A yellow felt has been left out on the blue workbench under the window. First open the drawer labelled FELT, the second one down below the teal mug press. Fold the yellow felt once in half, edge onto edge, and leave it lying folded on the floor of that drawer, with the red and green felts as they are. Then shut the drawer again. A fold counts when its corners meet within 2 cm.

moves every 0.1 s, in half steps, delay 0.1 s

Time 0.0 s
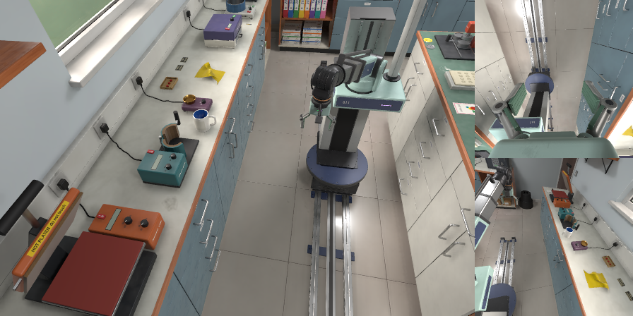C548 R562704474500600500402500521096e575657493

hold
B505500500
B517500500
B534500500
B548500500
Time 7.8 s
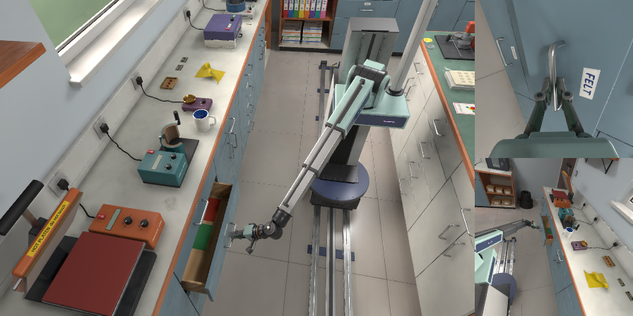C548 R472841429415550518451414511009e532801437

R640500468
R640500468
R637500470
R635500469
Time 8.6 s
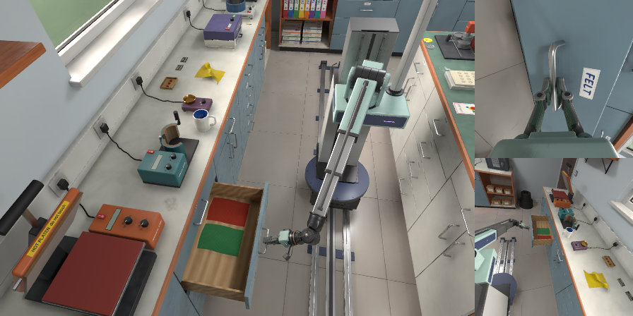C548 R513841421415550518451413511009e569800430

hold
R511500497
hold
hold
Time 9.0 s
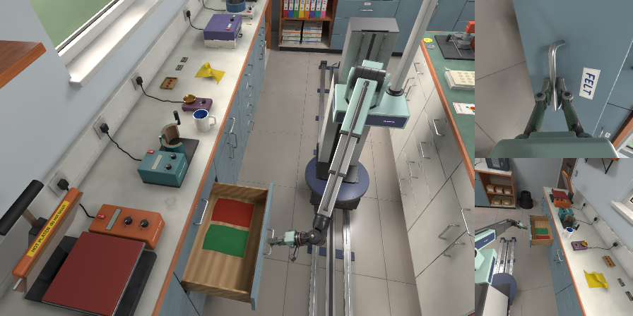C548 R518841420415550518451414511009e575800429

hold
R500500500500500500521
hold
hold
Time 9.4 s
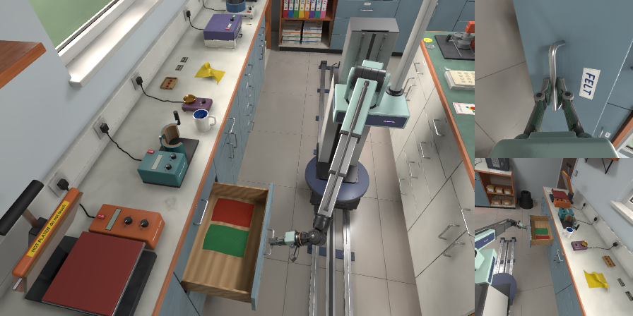C548 R518841419415550518451414511017e575800429

hold
R502498499500500500504
R520488495
R540474495500500500503
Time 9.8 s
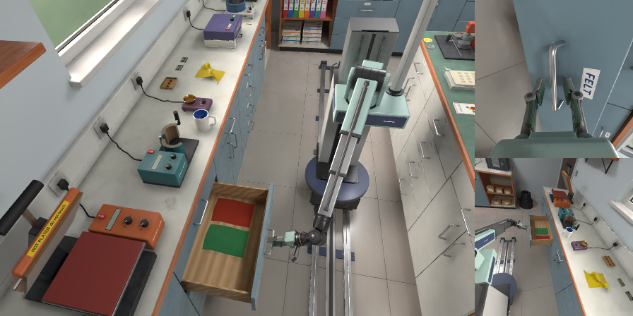C548 R518841419415550518451413511034e576800429

R553448509499500496500
R556424532498500491500
R548398563497500487500
R538380590496500483505
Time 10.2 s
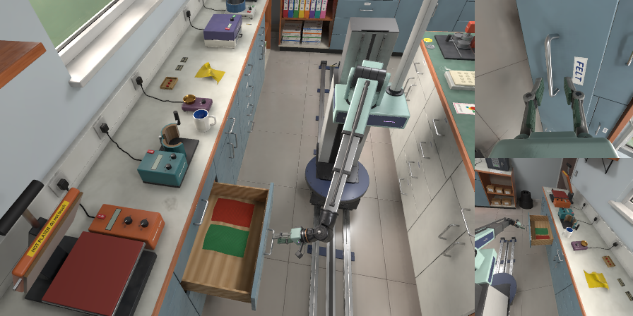C548 R525835420416552518450414511037e581794430

R527372610495500478500
R520368620496500476500
R509374630496500476500
R497380637496500476504
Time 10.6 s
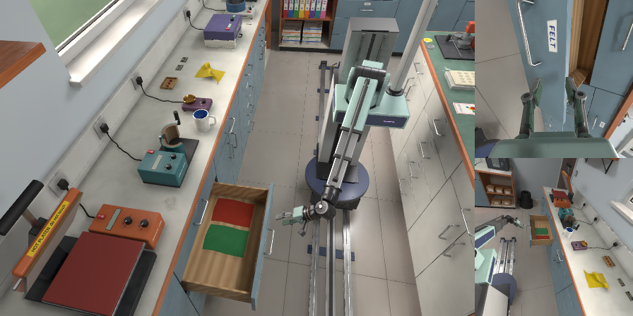C548 R530813438423562516440421513042e584771446

R483392644494500476500
R471402651494500476500
R459414657496500476503
R451422657495500478505
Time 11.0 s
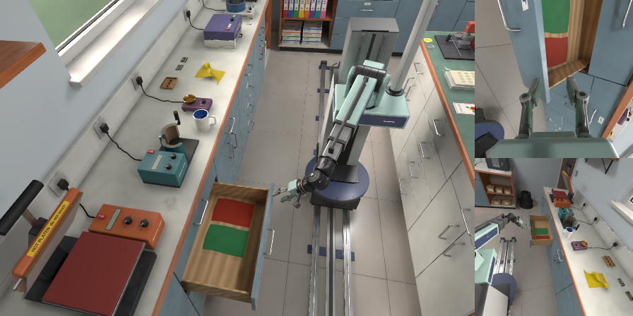C548 R528798457431571515431429515046e580750469

R445426657495500478500
R442428659495502478500
R442428661495502478500
R442428661495500478505
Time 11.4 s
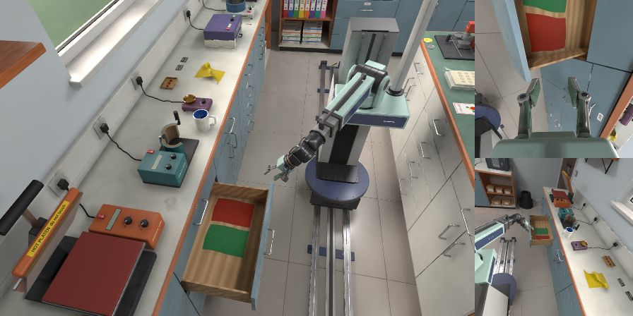C548 R519785484442580512421441517051e571736492

R444428661495500478500
R444430661497500479500
R442430659497500479500
R442430659497500477504
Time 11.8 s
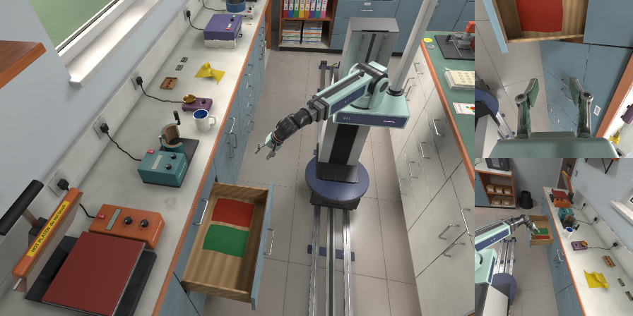C548 R510774509452587510415451519056e560723514

R442428659496500476500
R442428661496500476500
R442428661495500478500
R442428661495500478505
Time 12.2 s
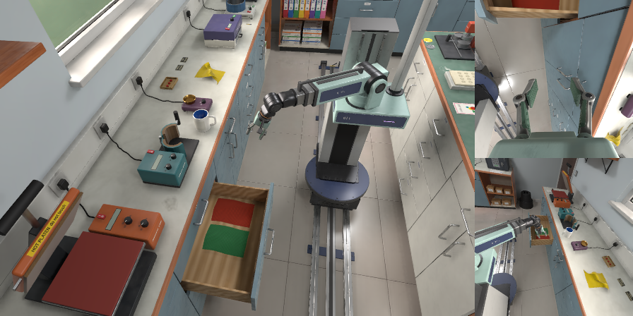C548 R501763534464593507409463520060e547712534

R442428661497500479500
R442430661497500477500
R442434661497500477500
R441438663496500476504
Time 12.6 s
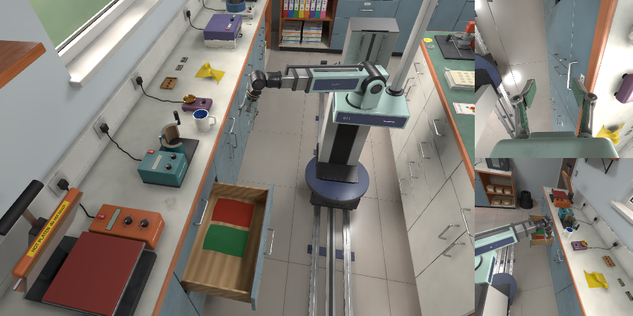C548 R493753556474596505406473520065e533701555

R441446665496500476500
R440452669496502476500
R439462670497504481500
R440472675498506485500
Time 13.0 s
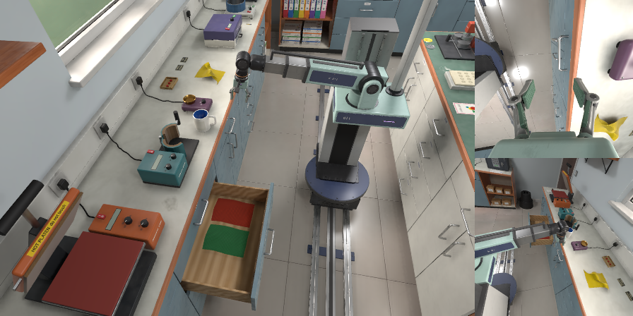C548 R483743584488599502403488521069e516692577

R440482675499508489500
R440492675498510491500
R440502675498510491500
R440508677500510492500
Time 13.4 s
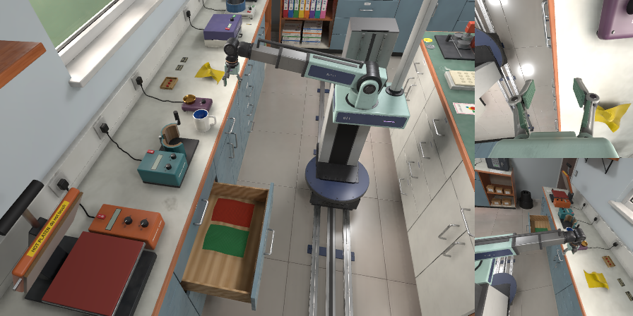C548 R473740611494600501403494525069e502688601

R440514677500510492500
R440518675499510494500
R444520668499510494500
R449520656499510494500
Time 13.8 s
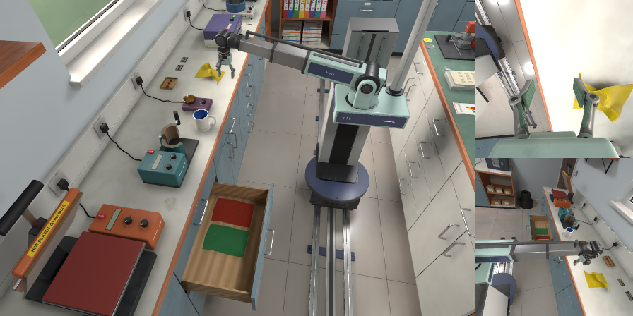C548 R464742638499600500405499530069e489689626

R458516628
R468512597499506496500
R479506559
R490504531
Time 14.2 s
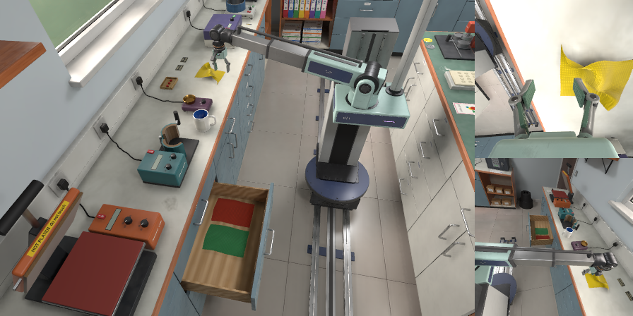C548 R458745658501600499406502534069e480691646

hold
hold
hold
R495518503
R492538506
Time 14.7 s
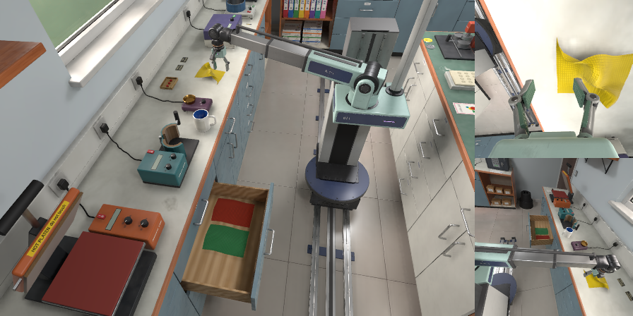C548 R457745660502600499406502535069e478691650

R487560509
R487572511
R489566510502502500500
R492558506
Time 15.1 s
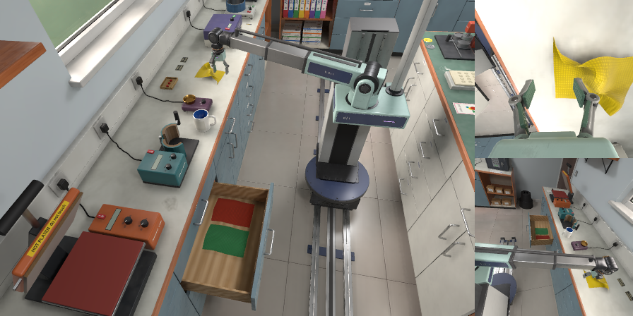C548 R455752661502600499406502535069e477698651

R495544505
R502536500500500500500
R521524497500496500500
R543512494500492500500
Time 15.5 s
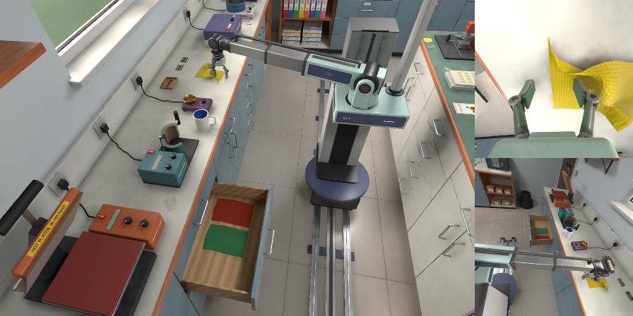C548 R454761662502600500407502536069e476705651

R564508489500490500500
R577508488499488498500
R584508486499486498500
R586508486499486498500
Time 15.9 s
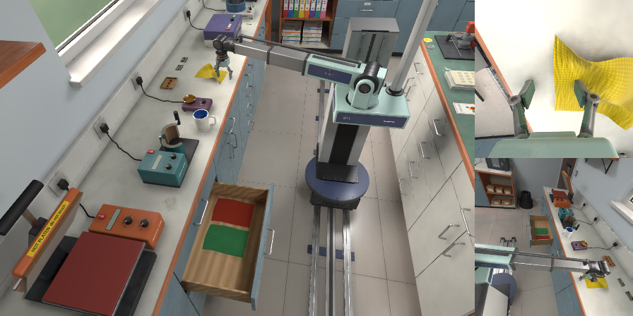C548 R462761661500600500405500531070e484706650

R586508486499486498500
R584508486500486498500
R571510489502490507500
R554514491504492517500
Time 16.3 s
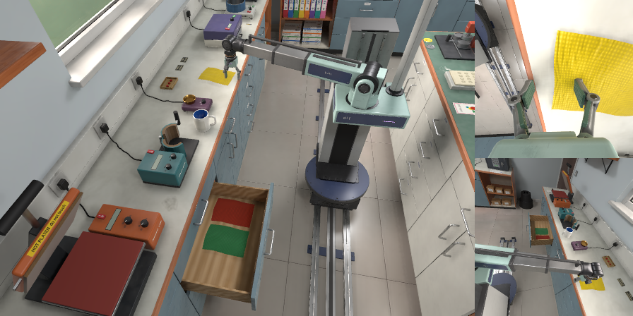C548 R474761659499600500403499524070e496706647

R539518493507496531500
R530520495509498539500
R526522496509500546500
R524524496511500548500
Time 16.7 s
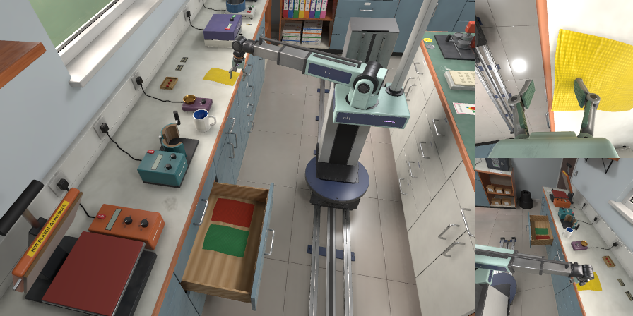C548 R481763658485599503403485521070e511708644

R522524495510500550500
R519524497512500550500
R519522497512500550500
R517524496512500550500
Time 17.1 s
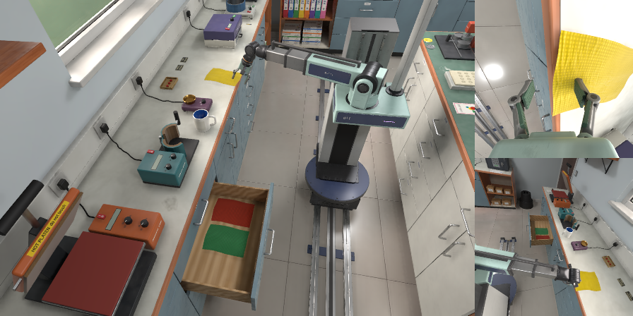C548 R484765657459591508411458519070e528714639

R515522498512500550500
R513522497510500550500
R513522497510500550500
R513520499511500548500
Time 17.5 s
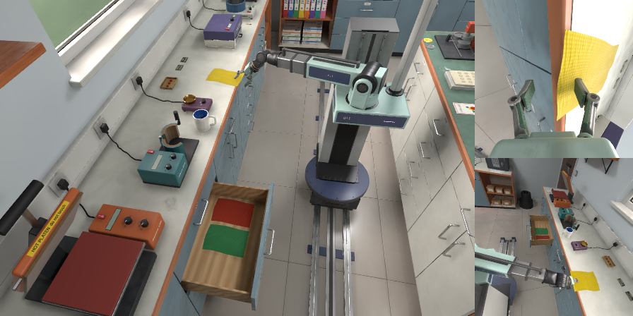C548 R486768657435575513427434516070e543724635

R511518499509500539500
R510514502509502531500
R506512501
hold
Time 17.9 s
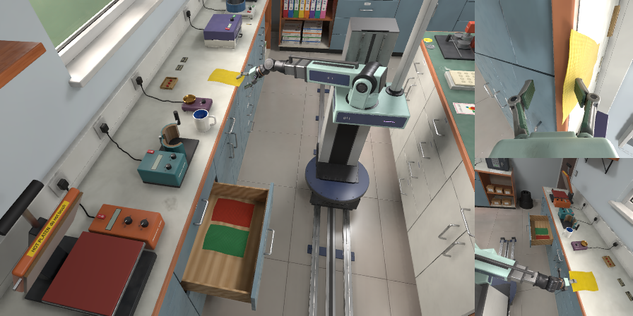C548 R487770656419556517445417512071e553734632

hold
hold
hold
hold
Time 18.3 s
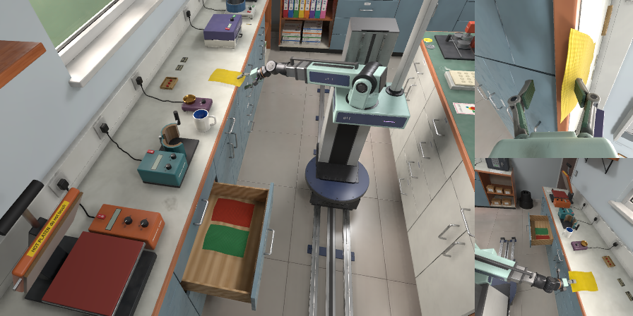C548 R488770656417552518449415511070e555736631

R499486496499506498500
R496468493499514498486
R495450488500520498500
R495442486500520500466
R497450489500518500500
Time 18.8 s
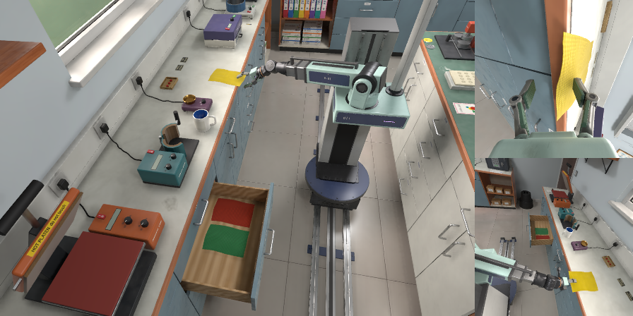C548 R487767655418553522449415514062e554732629

R498464491500514500500
R499478496
hold
hold
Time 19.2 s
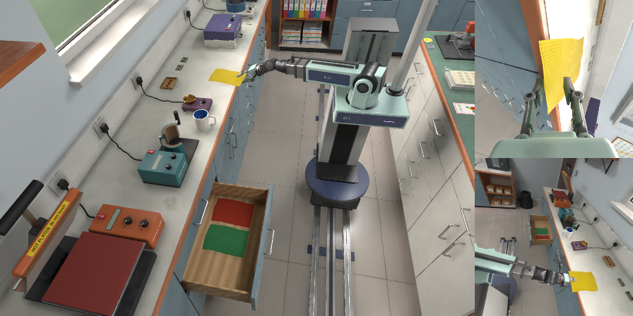C548 R487761654420553529450415518035e553727624

R498498500500500500480
hold
hold
hold
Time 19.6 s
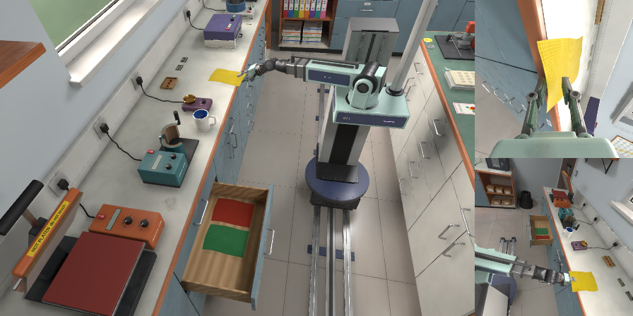C548 R487760654421553530450415519020e553726624

R500500500500500500485
hold
hold
hold
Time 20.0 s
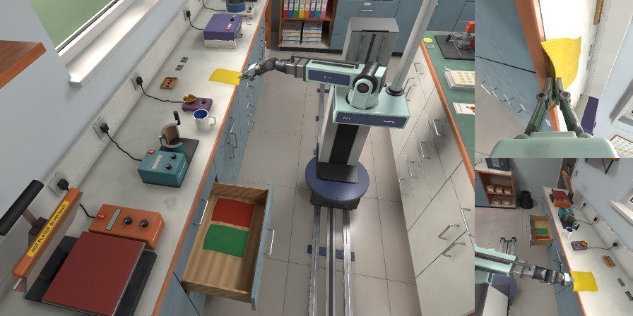C548 R486759654420553530451415518004e553726624

hold
hold
R500508498
R496494499492500490500
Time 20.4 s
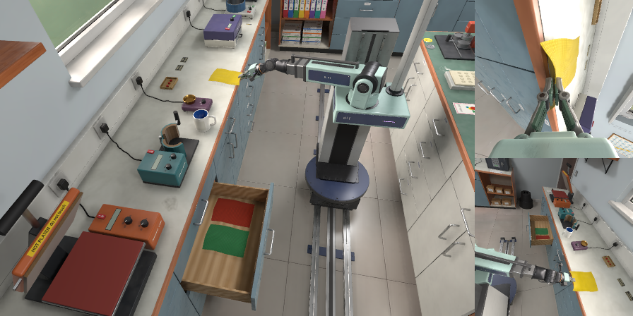C548 R487758654420551531452414517002e553726623

R492474500488498481500
R485446501485496469500
R481418503485494461500
R483400502486494455500
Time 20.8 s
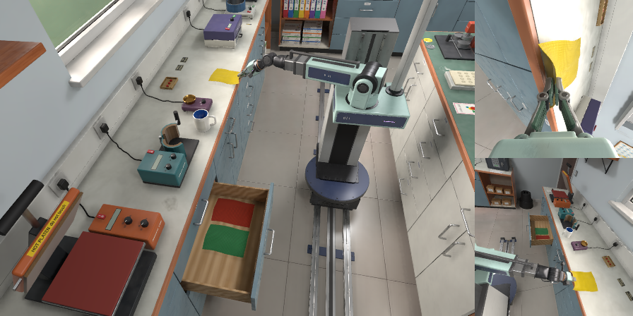C548 R485754654425561527443420521002e550721625

R488390497485494453500
R497382489485492451500
R504374483485492451500
R510370476485490451500
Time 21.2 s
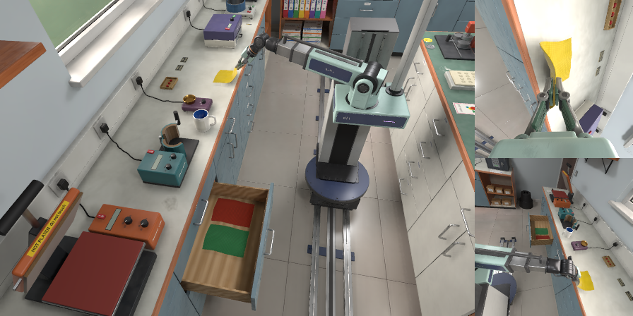C548 R483737653442579519425439524002e539699629

R513368470485490451500
R514370468487490452500
R516376469487490452500
R514394475490490458500
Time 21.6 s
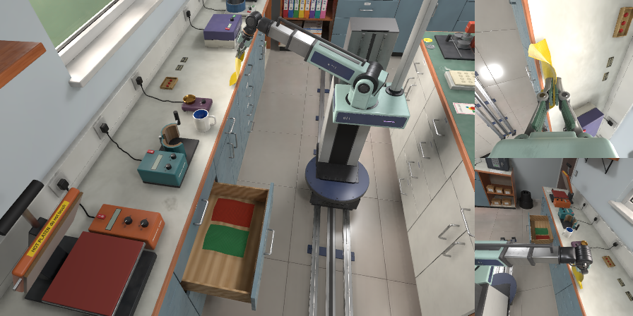C548 R485717649463592510411461523002e528675632

R511416480492492467500
R505448487
R502472492497498489500
hold
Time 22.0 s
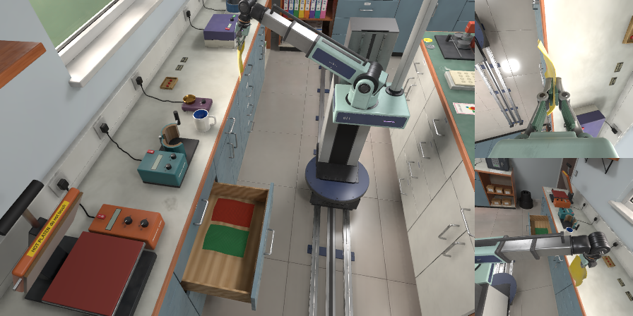C548 R487704646478597505405478521002e520658632

hold
hold
hold
hold
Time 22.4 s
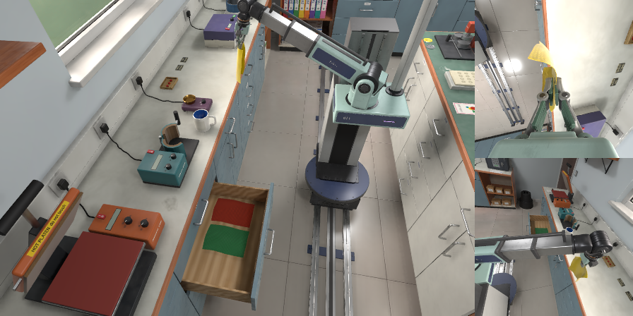C548 R487703646480598505404479521002e519657632

hold
hold
hold
hold
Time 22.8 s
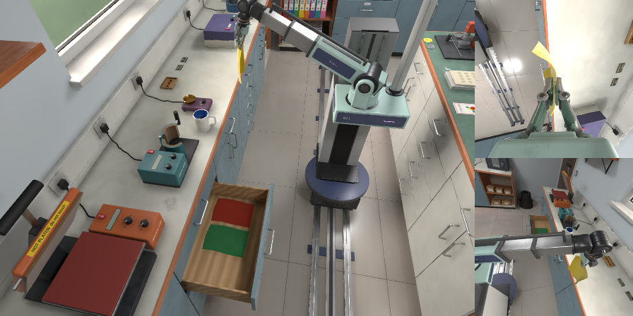C548 R487703646480598505404479521002e519657632

hold
hold
hold
hold
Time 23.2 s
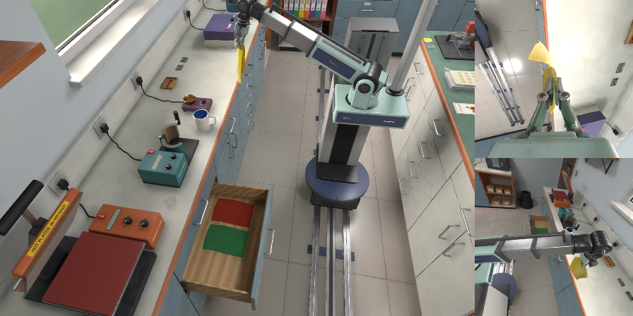C548 R487703646480598505404479521002e519657632

hold
hold
hold
hold
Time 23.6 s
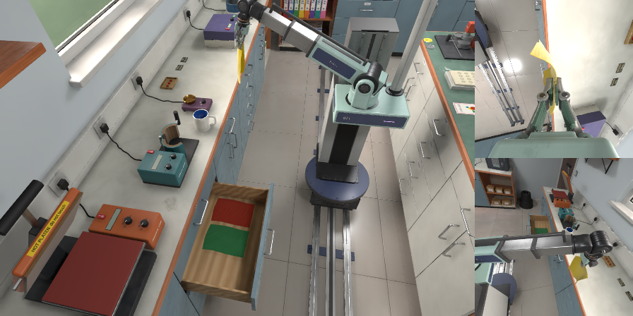C548 R487703646480598505404479521002e519657632

hold
hold
hold
hold
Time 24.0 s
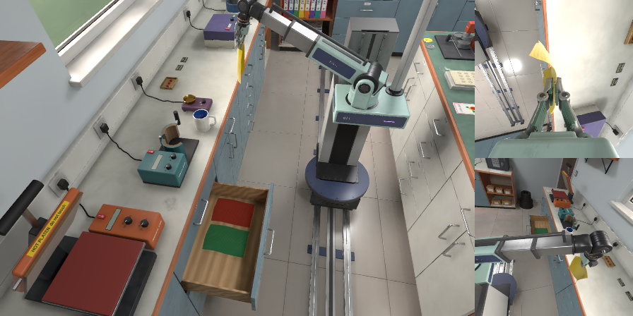C548 R487703646480598505404479521002e519657632

hold
hold
hold
hold
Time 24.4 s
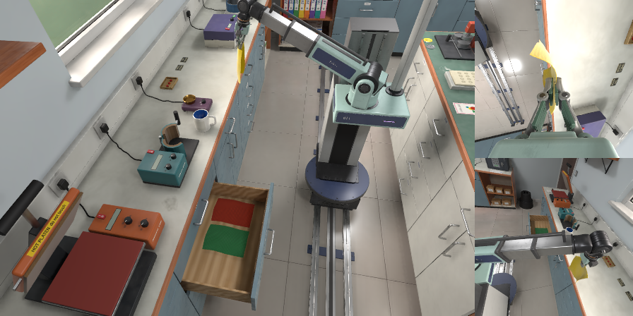C548 R487703646480598505404479521002e519657632

hold
hold
hold
R504504476500496500500
R509506447500492500500
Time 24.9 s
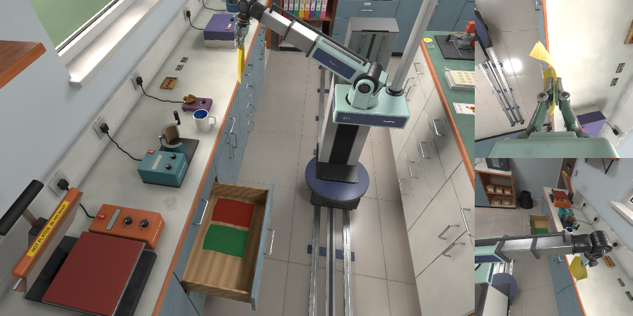C548 R487703646480598505404479521002e519657632

R515510405499486498500
R521512373499480498500
R525516348499476498500
R527518332499474498500
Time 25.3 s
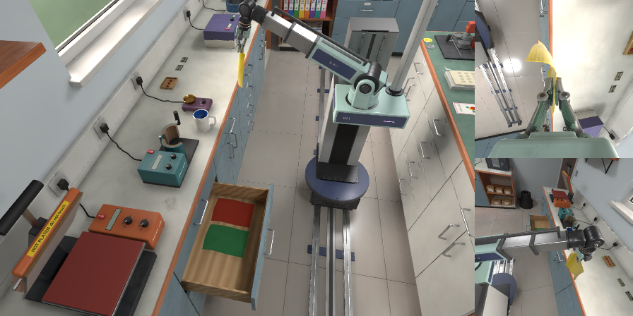C548 R488705635480598503403480515002e521658623

R529520322499474498500
R528522319499474498500
R526524319499472498500
R522528320499472498500
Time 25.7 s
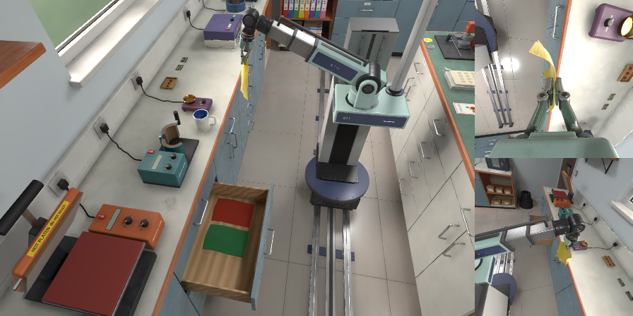C548 R493707608481598501402481502002e526661601

R515536320499472498500
R511542321499470498500
R505548322499468498500
R500554323499464498500
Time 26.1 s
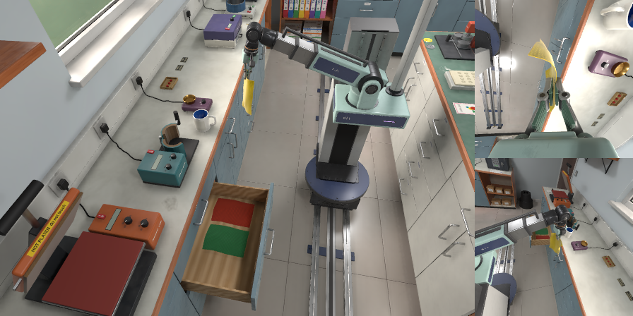C548 R495713580482598498402482488002e528666579

R494560325500462500500
R489568328500462500500
R484572331498462501500
R480578332498462500500
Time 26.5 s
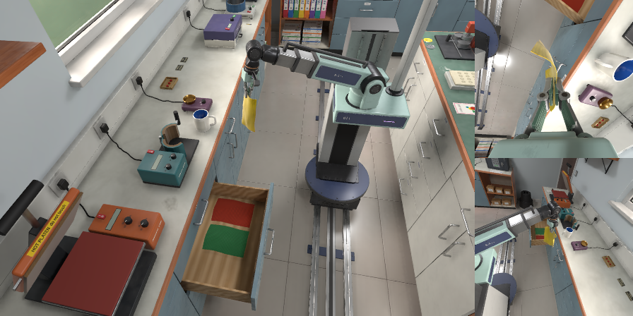C548 R495721553484599495406483469002e528674558

R477580336498462500500
R475582335498462500500
R474582337498462500500
R474582337498460500500
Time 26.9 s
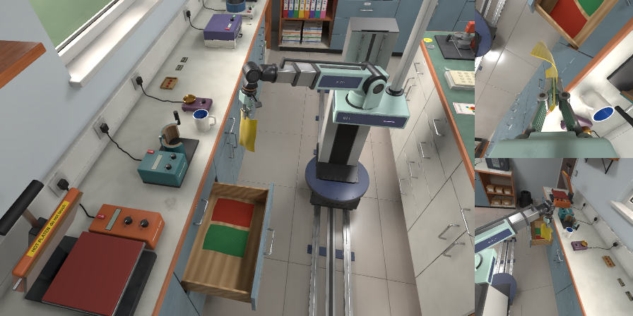C548 R492734528485599492414483451002e524683538

R472582337500460502500
R472582337500462502500
R474584337500462502500
R474586339498462500500
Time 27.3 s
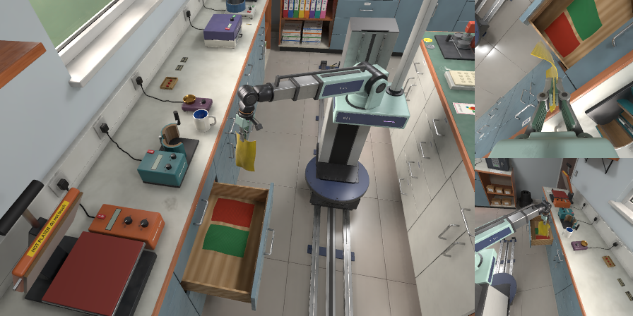C548 R487746502487599489427483434002e518694518

R474586339498462500500
R473588341498462500500
R473588343500466500500
R472588345500468500500
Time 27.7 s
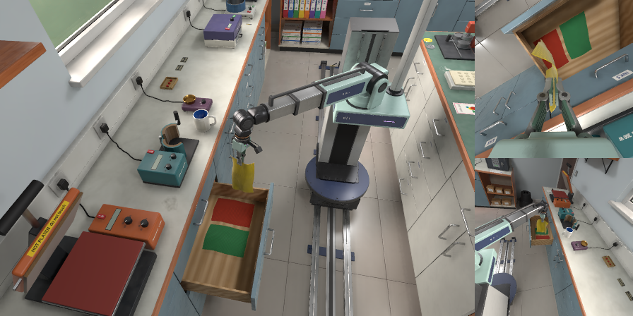C548 R483760477490599486441483421002e511705497

R472588347500472500500
R471590349498474500500
R471592351498474501500
R470594353498474501500
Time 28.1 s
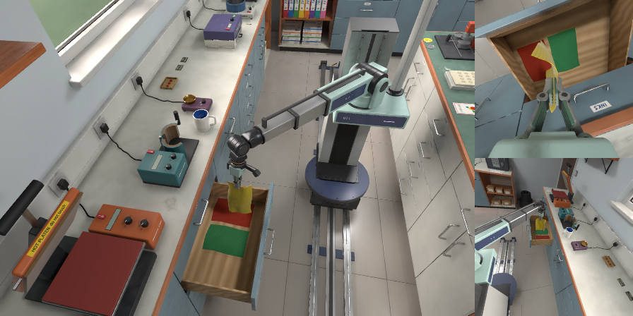C548 R479773454492599485455483413002e504717476

R470594353500474500500
R470594353500476500500
R471592357500476500500
R473584368500478500500
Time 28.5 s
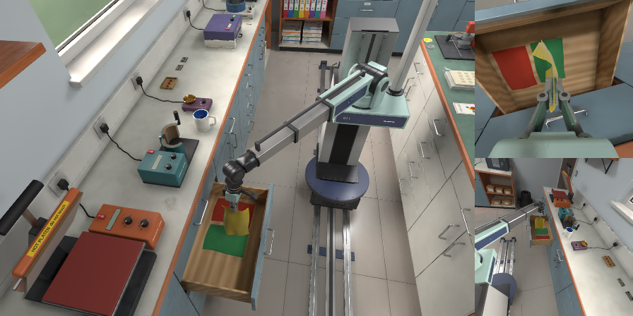C548 R474788431495599484467483407002e497730455

R477570391498480500500
R483552418498486501500
R490534448
R496518474500496500500
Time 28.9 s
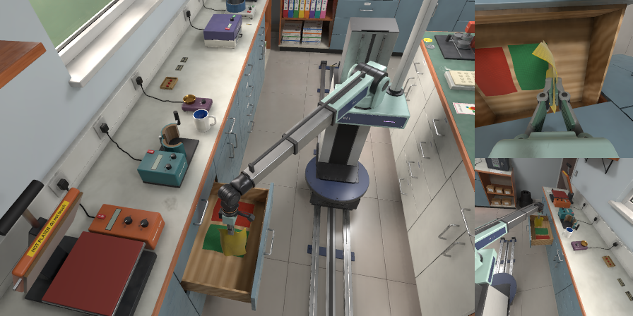C548 R470800412496599483477483404002e491740438

R499506489500498500500
R499500498
hold
hold
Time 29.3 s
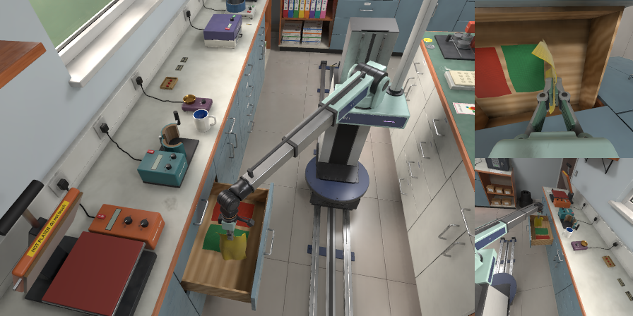C548 R470802409497598483479483404002e491742435

hold
hold
hold
hold
